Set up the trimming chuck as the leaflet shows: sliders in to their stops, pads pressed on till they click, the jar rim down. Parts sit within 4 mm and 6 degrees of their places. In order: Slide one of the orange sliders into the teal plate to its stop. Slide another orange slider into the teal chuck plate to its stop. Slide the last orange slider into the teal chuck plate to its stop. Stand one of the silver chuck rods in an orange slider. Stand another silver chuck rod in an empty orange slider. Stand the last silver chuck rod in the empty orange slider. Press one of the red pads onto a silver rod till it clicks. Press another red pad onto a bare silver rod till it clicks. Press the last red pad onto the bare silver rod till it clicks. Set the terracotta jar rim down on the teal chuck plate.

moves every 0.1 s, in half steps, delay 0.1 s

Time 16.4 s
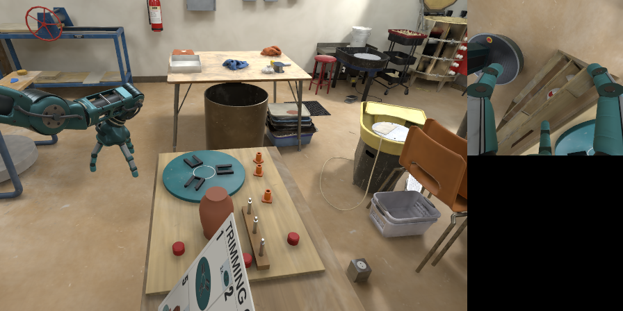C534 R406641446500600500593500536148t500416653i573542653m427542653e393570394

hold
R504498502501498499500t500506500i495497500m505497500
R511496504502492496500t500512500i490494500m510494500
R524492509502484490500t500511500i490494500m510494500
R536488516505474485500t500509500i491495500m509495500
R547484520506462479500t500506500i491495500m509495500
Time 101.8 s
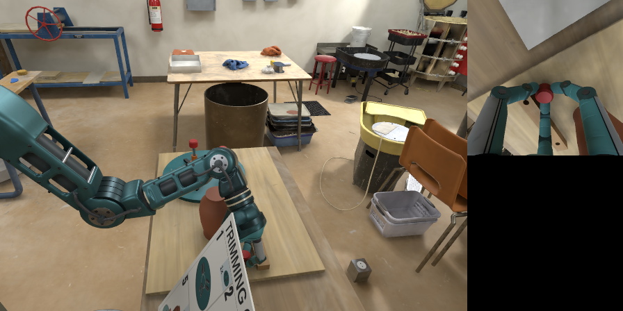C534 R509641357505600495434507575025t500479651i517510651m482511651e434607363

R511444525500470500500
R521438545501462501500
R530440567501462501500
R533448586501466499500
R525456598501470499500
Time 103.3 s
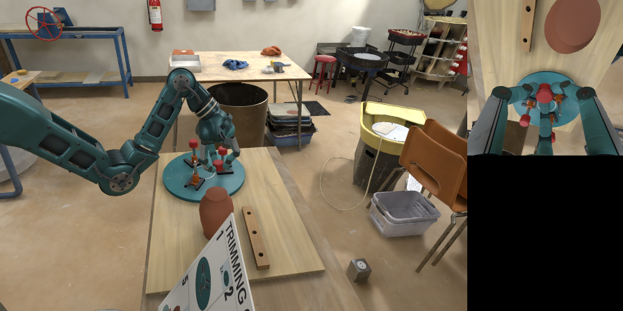C534 R486612411506600502401505511024t500480652i517510651m482510651e428605386

R427502565497484500500i490494495
R454508562497486500500t500507497i492495496m509494495
R478512554496490498500t500506498i494496498m507495497
R494516532497494500500m507495497
R501520513m507495497
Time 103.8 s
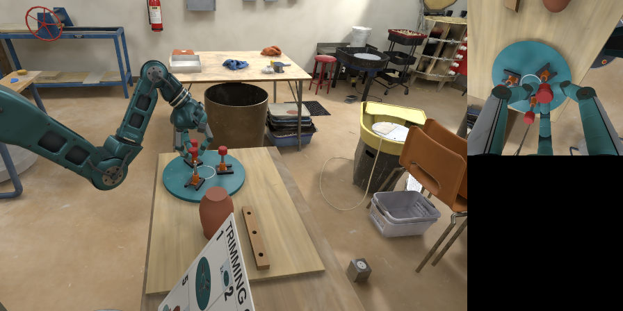C534 R472614427507600500400507499024t500480652i517510652m482510651e421606392

R501514501i494496497
R500504500501500499500
hold
hold
R500502500
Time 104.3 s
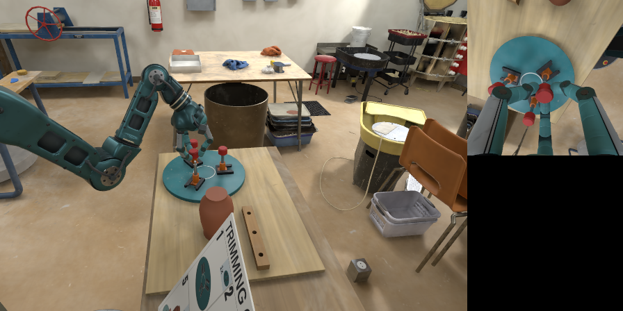C534 R472616427507600500400507498024t500479652i517510652m482511651e420606391

R501504499500500503500
R503506500501500504500
R503508500501500504500
R503510500500500506500
R501510501500500506500
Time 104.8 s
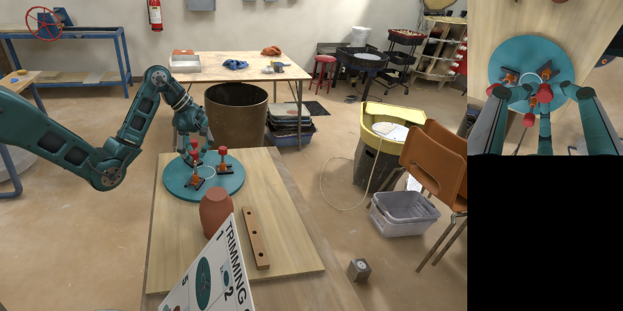C534 R472618427504600501400504498024t500480652i517510652m482511651e421606391

R501510501501500504500
R501510501501500504500
R501510501
R500510500
R500512500
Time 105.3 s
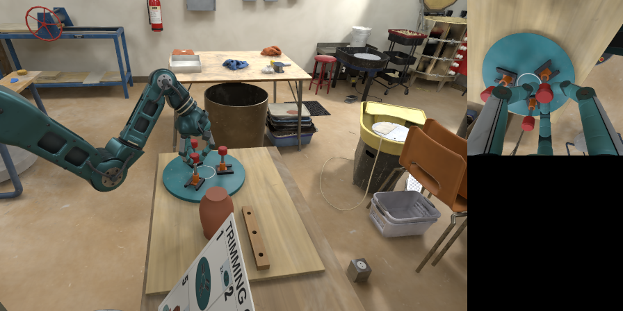C534 R472620428500600501400500498024t500480652i517510652m482511651e421606390

R500510500
R500508500
R500508500
R500506500
hold
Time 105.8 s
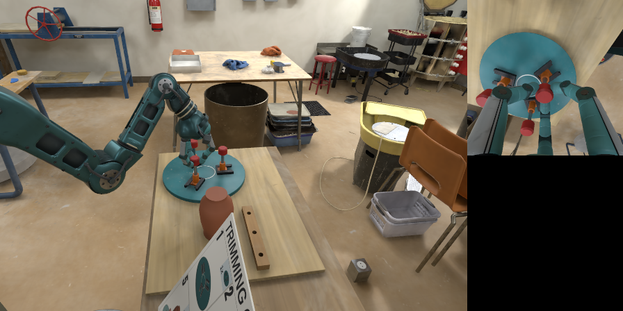C534 R472623428500600501400500498024t500480652i517510652m482511651e420607389

hold
R500504500t500509496i491494495m510493495
R500508500t500517492i481488489m520487488
R500510500t500524487i473484481m528483480
R500516500t500527484i470482477m532481476
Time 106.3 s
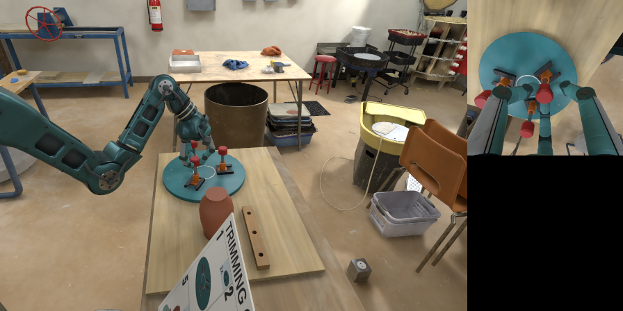C534 R472624428501600501400501498022t500480651i516509651m483510651e420608389

R500520500t500530481i467480473m534479473
R500524500t500533478i464479470m536478469
R499528501m536478470
R499530501t500532479i464479468
R499534501
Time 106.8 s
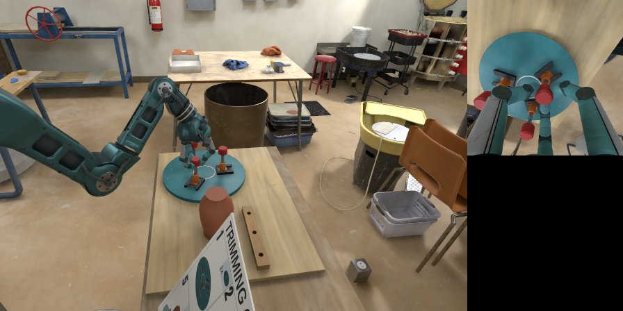C534 R473625428502600502400502498021t500481651i515509650m483510649e419608388

R499536501
hold
Ri465480471
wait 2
R499524501t500518491i480489488m521488488
R500516503t500501500i499500500m501500500
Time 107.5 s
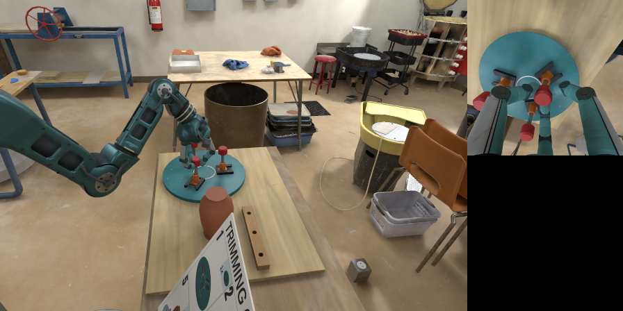C534 R473625428502600502400502498021t500480651i514508648m484509649e419608388

R500508503t500499500i500500501m499500500
R501502501t500499500i501500500
R501498501t500499500m499501500
R500494500t500498499i501501499m498501500
R500490500t500491500i510506501m491505501
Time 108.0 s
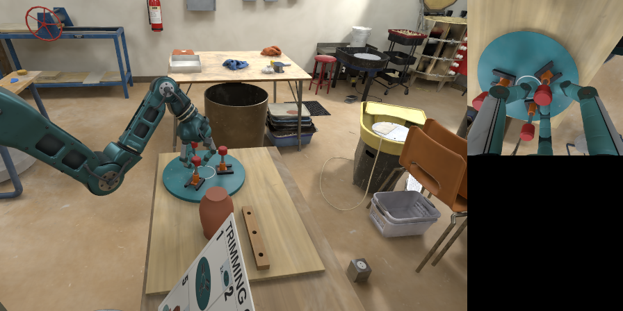C534 R473625428500600501400500498027t500476652i517510649m481511650e420608389

R500486500t500487501i515508503m489506502
Rt500491501i512507503
Rt500496501
hold
hold
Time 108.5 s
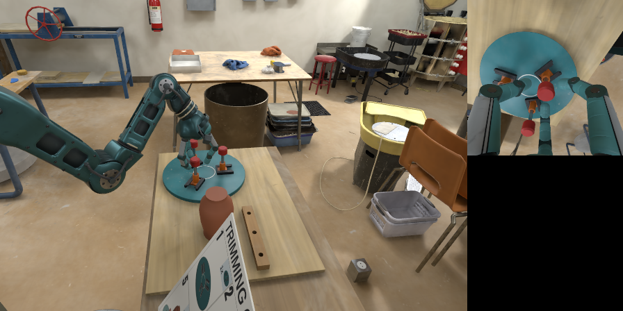C534 R473623428500600501400500498053t500465652i530517652m471517652e420607390

R500496500
R500484500e500484500
R500468500e499468499
R500456500e500458500
R500448500e504454504
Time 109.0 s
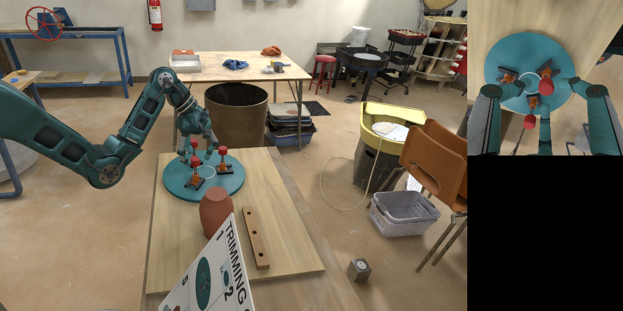C534 R473617428500600501400500498053t500465652i530517652m470517652e421601390

R500450500e503456503
R500460500e500460500
R500464500e499462499
R500460500e500460500
R500462500e499460499
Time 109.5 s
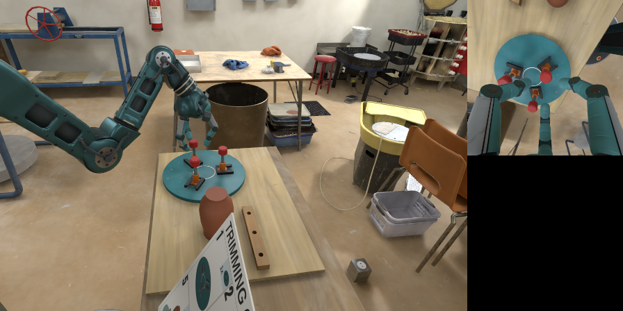C534 R473606428500600501400500498053t500465652i530517652m470517652e421592390

R500472500e495464494
R499488499e495480494
hold
R500500500
hold
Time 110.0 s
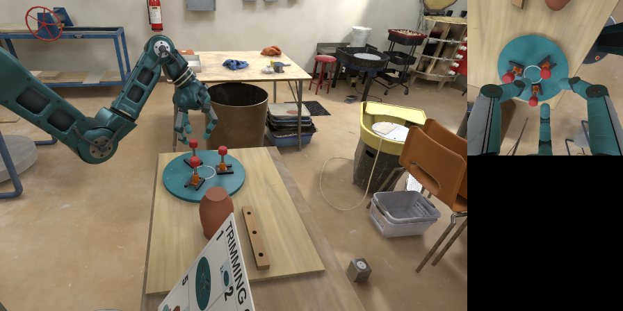C534 R473601428500600501400500498053t500465652i530517652m470517652e420585389

hold
R503500492500504500500t500498500i502501500m497502500
R508500479500510500500t500492500i507504500m492505500
R517500461500518500500t500487500i512507500m488507500
R523502445500528500500t500483500i515509500m485509500
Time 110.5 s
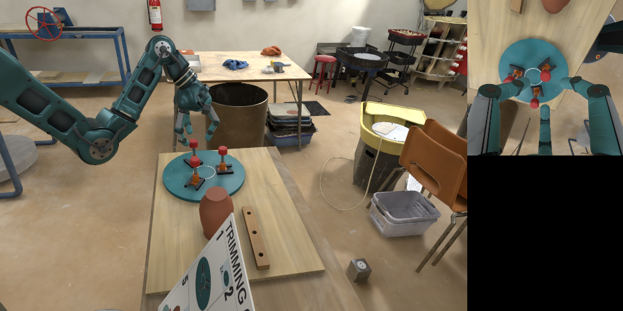C534 R475601424500600501400500506067t500458653i536521652m464521652e421585388

R532504424499538501500t500482500i516509500m484509500
R537502409499546501500t500483500i515509500m485509500
R539502402500550500500
R540504400500550500500
R541506402499548501500
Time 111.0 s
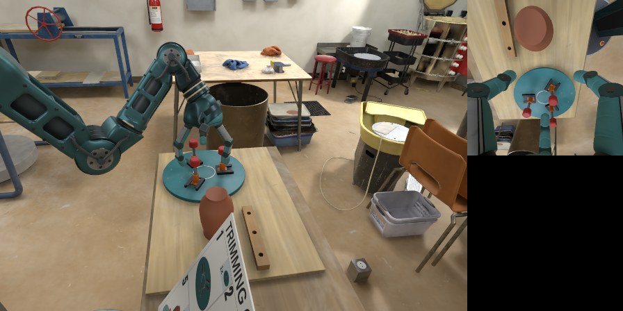C534 R484602399500600501412499547110t500436653i555532652m445532652e426586379

R540510409497546500500
R530524425497538500500
R520536447497526500500
R510536472499514499500
R503528492
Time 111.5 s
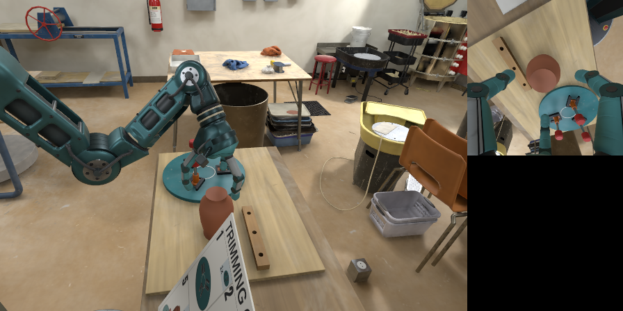C534 R492609382500600500430500571111t500436653i555532652m445532652e428587373

R500516500
R499506501500500500500
hold
hold
R500506497499500501500
R500516494
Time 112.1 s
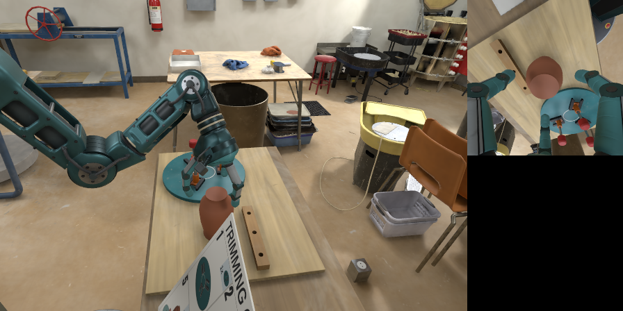C534 R492611382500600500430500572111t500436653i555532652m445532652e427587372

R500532494
R500544497
R499550499
R500548500
R500538500
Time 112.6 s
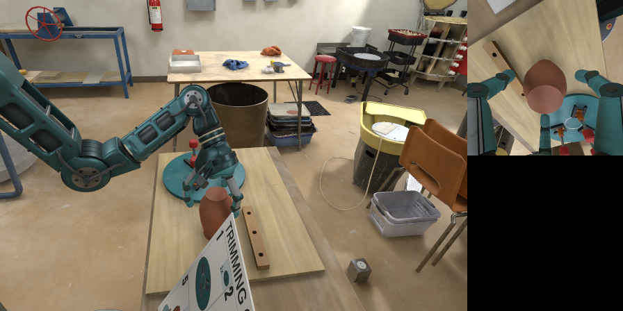C534 R492621381499600500430500572111t500436653i555532652m445532652e423589370

R500524500
R500512500
hold
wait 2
Rt500507500i495497500m506497500
Rt500513500i490494500m510494500
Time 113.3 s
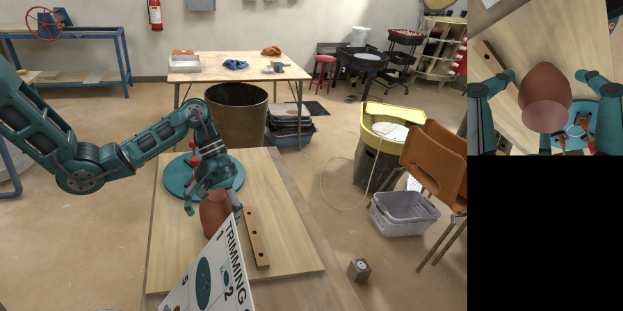C534 R492626381499600500430500572111t500436653i555532652m445532652e422590370

Rt500513500i489494500m511494500
Ri489494500m511494500
Ri489494500m510494500
Rt500502500i496497500m500500501
Rt500501500m502499500
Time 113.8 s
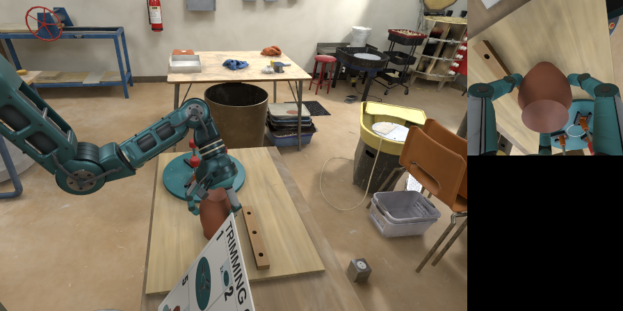C534 R492626381499600500430500572084t500449653i543525652m456525652e422590370

Rt500506499i492495499m510494499
Rt500512498i485491497m517490497
Rt500514498i482490496m519489496
Rt500513498
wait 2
R500486500
R499472501
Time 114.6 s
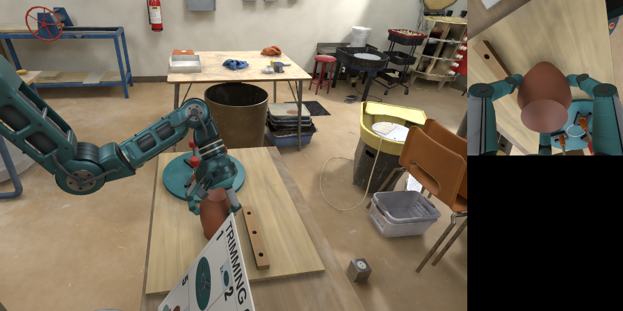C534 R492625381499600500430500572081t500451652i541524652m458525652e422590370

R498450510499500499500
R494434521497500500500
R496432549497494500500
R498440579497486500500
R502454599499480499500
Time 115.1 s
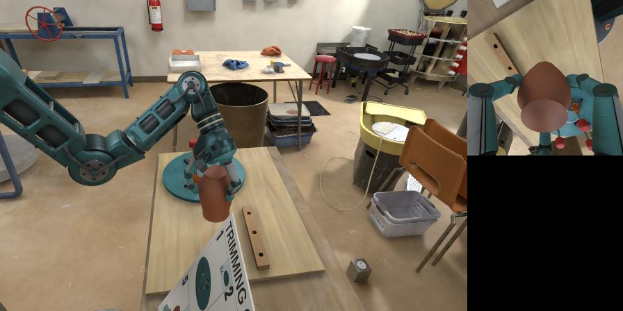C534 R491610391500600498427502568081t500451652i541524652m457525652e428586377

R503464606500478500500
R498464606501476499500
R491456601503476497500
R477448595504478499500
R465444587503480500500
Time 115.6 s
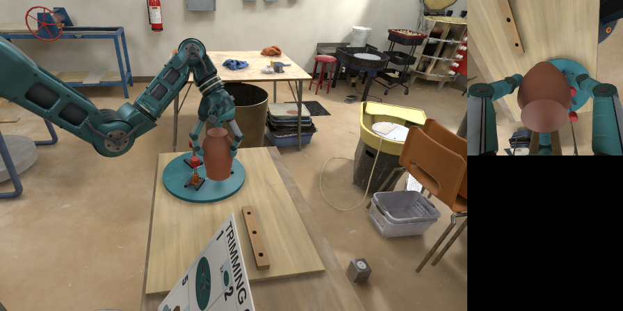C534 R489599419502600499414502551081t500451652i541524652m457525652e431578392

R456456587501484501500m517489496
R455472588501488501500m517489496
R461492577501494501500m517488496
R472508559500500503500m517488496
R484518533m517488496
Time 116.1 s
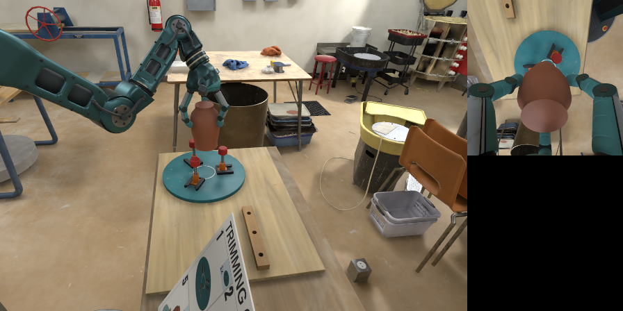C534 R479594441500600499410501543081t500451652i541524652m458525652e428571405

R494520511m517488496
R500512500m517488496
R500502497m517488496
R499498499m517488496
Rm517488496
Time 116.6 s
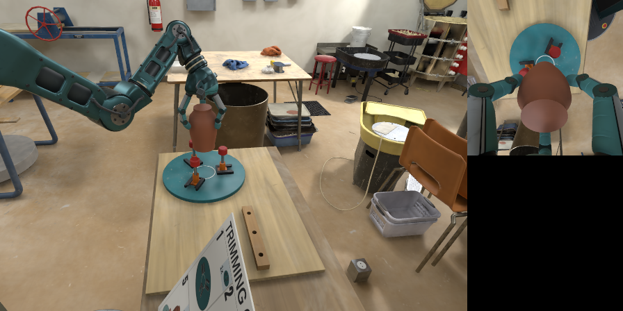C534 R478597442500600499410500543081t500451652i541524652m458525652e427572405

R500498500m517488496
R500508500m517488496
R499520501m517488496
R499532501m517488496
R499540501m517488496
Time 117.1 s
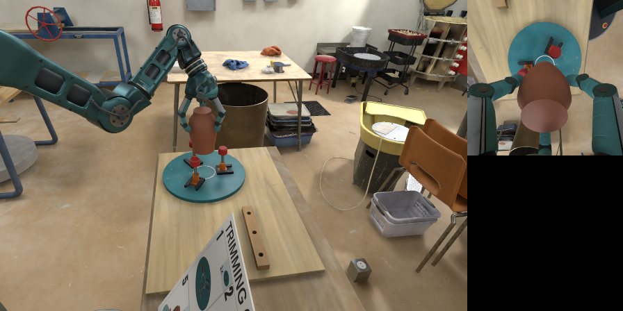C534 R478602443500600499410500543081t500451652i541524652m458525652e426573404

R500544500m517488496
R500546500m516488496
R500546500m516488496
R499544499m516487496
R499536499m516487496
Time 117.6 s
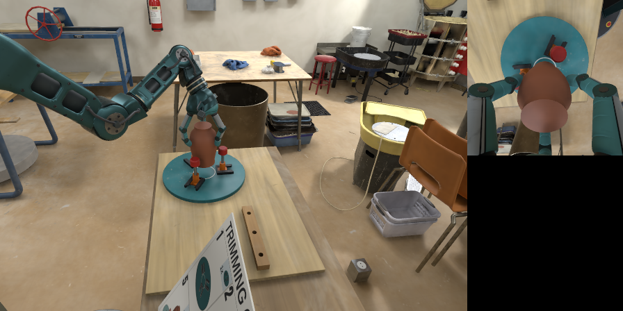C534 R478615443500600499410500543081t500451652i541524652m458525652e424577401

R500530500i484490496m516487496
R500526500i484489496m516487496
R500520500i484489496m516487496
R499514499i484489497m516487496
R499508499i484489497m516487496
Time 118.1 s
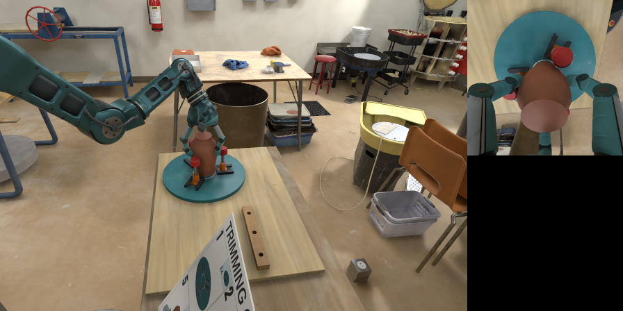C534 R478622443500600499410500543081t500451652i541524652m458525652e423578399

R499506499i484489497m516487496
R500504500i484489496m516487496
Ri484489496m516487496
Ri484489496m516487496
Ri485489496m516487496
Ri485489496m516487496
Rt500509499i488492498m512490498
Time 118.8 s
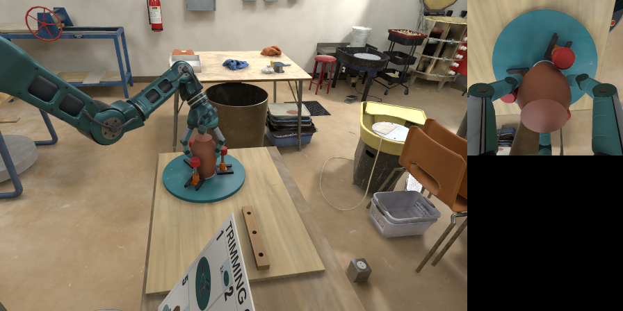C534 R478623443500600499410500543083t500449652i542524652m457525653e423578399

Rt500503500i496497500m504497500
Rt500499500i501500500m499500500
R499498501t500499500i501501500m499501500
R499494501t500498500i502501500m499501500
R500486500t500498500i502501500m498501500
R500474500t500495500i506503500m495503500
R499450499t500490500i510506500m491505500
R499428499t500486500i514508500m487507500
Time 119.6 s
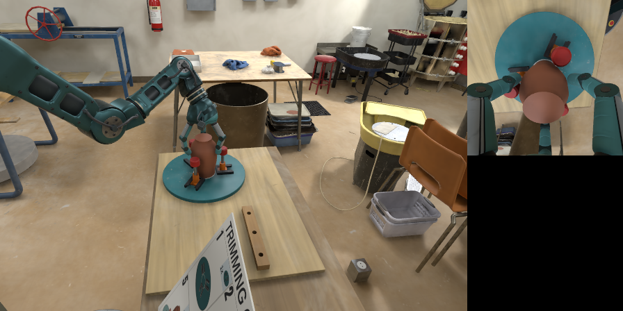C534 R477617443500600499410500543095t500443653i547527653m452528653e423577400

R496416496503500497500
R491410490507500493500
R480414480516500485500
R472426471523500477500
R471450470521500479500
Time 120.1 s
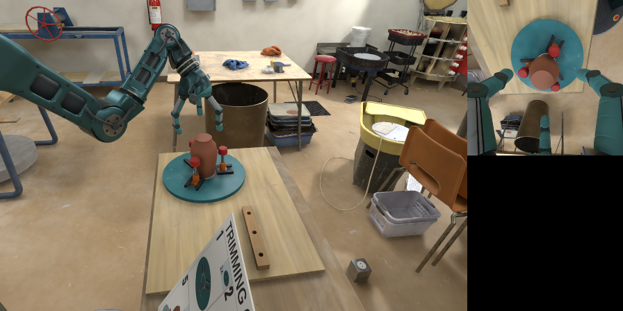C534 R474594439512599511410506543118t500433653i558533653m442533653e421579399

R475474474517500483500
R484498485511500488500
R495512494
R500512500501500499500
hold
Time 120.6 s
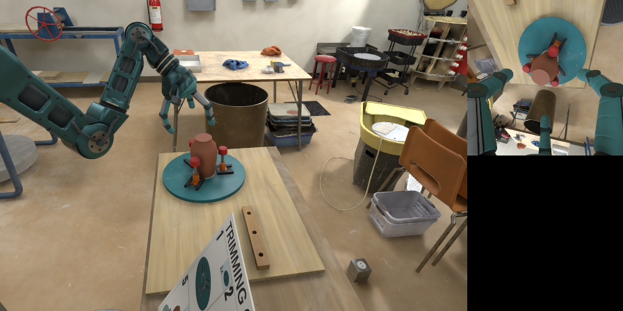C534 R470592436521596520411510544118t500432653i558533652m442534653e416584394

hold
hold
hold
hold
hold
hold
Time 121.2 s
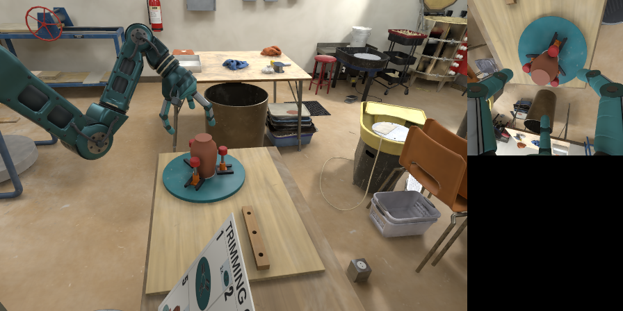C534 R470592436521596521411510544118t500432653i558533652m442534653e416585393

hold
hold
hold
hold
hold
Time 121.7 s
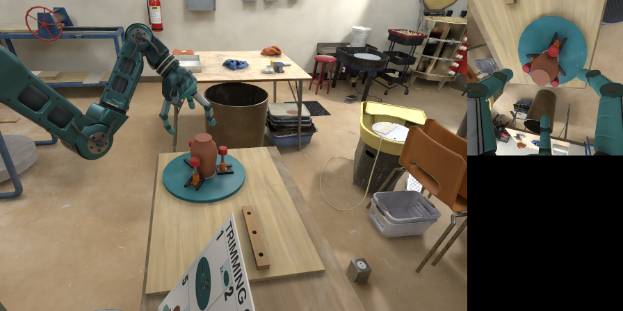C534 R470592436521596520411510544118t500432653i558533652m442534653e416585393

done
